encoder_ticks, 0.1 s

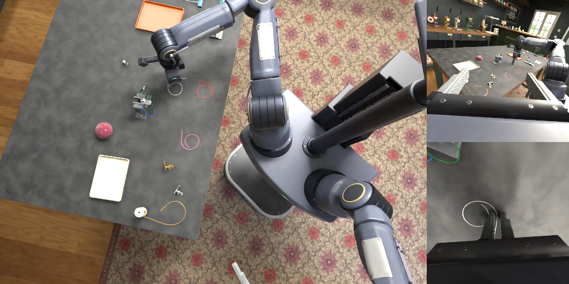R joints -46 -54 -73 109 110 -85 11, 171 -551 12, 1 -1 -100, -48 -88 0, 10. L joints 5 42 9 75 58 89 74, 509 22 235, -24 -97 -7, -96 23 13, 110. Torso joints 446. Camera 374 -132 960, -14 -14 -98, -72 69 1
1520,1432,1219,3293,3299,1084,2177,10,2108,2520,2153,2904,2704,3055,2894,110,446

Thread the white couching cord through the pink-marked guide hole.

1499,1423,1216,3279,3289,1070,2079,10,2108,2519,2153,2903,2704,3056,2895,110,445
